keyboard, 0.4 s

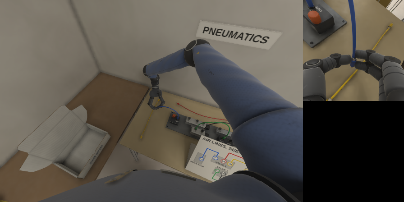R 47 861 564, 7 78 -62, -95 -14 -28, 5, tips 0 -16 158, 15 10 159, -15 13 160. Base. Camera 923, 0 80 60, 100 0 0

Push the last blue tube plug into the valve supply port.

> d18 r23 s12 i2 e19 j1 x5 thumb 0 5 -3 index 0 -4 -2 middle 0 -4 -2 B 0 0 0.1
